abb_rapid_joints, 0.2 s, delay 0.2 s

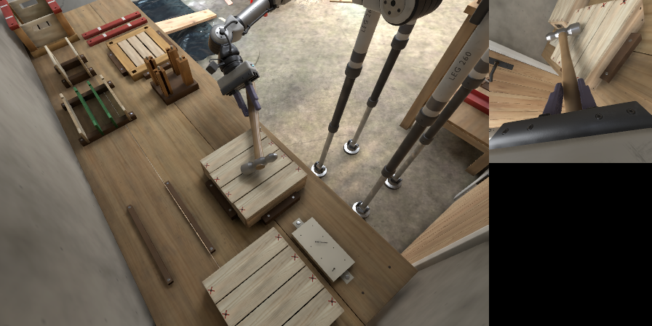R joints 97 80 -100 107 -41 68 -46, 622 -131 111, 16 86 -48, 70 -45 -56, 29. Torso joints 656. Base. Camera 932 329 686, -27 -47 -84, -81 59 -7
MoveAbsJ [97.5,80.2,-100.1,106.7,-41.0,67.9,-45.6], vmax, fine, tool0;
g_MoveTo 28.9;
Set_torso [656.4];
Set_base [0.0,0.0,0.0];

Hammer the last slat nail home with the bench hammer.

MoveAbsJ [97.8,80.1,-98.8,108.3,-49.5,65.7,-55.9], vmax, fine, tool0;
g_MoveTo 0.5;
Set_base [0.0,-0.1,0.0];
